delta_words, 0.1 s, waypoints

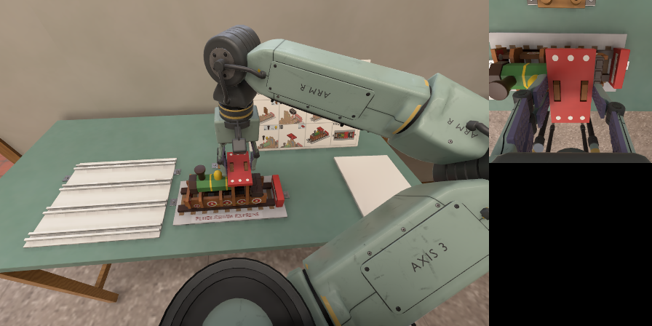R -14 350 310, 1 100 0, 100 -1 8, 57. Base. Head -5 48. Camera 500, 0 74 67, 100 0 0

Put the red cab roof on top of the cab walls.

R right 0 open 14 B500500500 E502500
